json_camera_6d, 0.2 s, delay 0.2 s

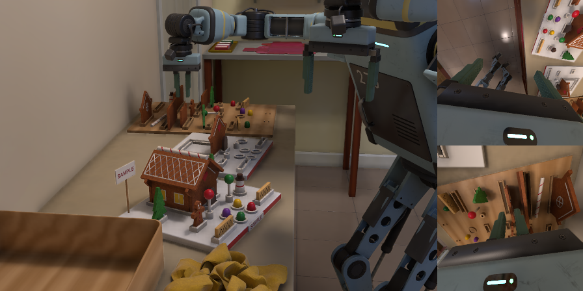R -112 -164 1611, 2 94 33, -99 -2 10, 20. L 227 -105 979, 1 94 34, -85 -17 50, 110. Base. Camera 501, -1 -94 -34
{"right": {"position": [-0.112, -0.164, 1.611], "rotation": [-0.102, 0.328, -0.939, -0.995, -0.019, 0.102], "gripper": 0.020}, "left": {"position": [0.227, -0.105, 0.979], "rotation": [-0.523, 0.295, -0.799, -0.852, -0.170, 0.495], "gripper": 0.110}, "base": [0.000, 0.000, 0.000]}

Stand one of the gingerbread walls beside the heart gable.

{"right": {"position": [-0.112, -0.156, 1.614], "rotation": [-0.102, 0.329, -0.939, -0.995, -0.020, 0.101], "gripper": 0.020}, "left": {"position": [0.227, -0.105, 0.979], "rotation": [-0.523, 0.295, -0.799, -0.852, -0.170, 0.495], "gripper": 0.110}, "base": [0.000, 0.000, 0.000]}
